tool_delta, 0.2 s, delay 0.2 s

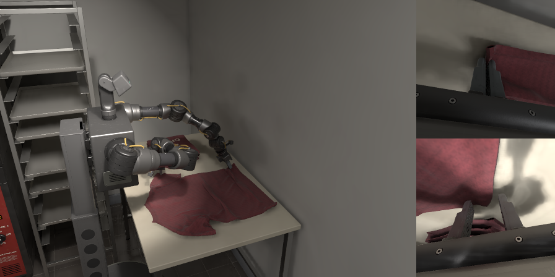R -299 1045 1731, -4 87 50, -100 0 -7, 40. L 143 1056 1835, 42 89 17, 42 -2 -91, 3. Base. Camera 1079, 0 43 90, 100 -1 0

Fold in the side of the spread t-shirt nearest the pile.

R500500518500500500500 L500500500500500500502 B500500500
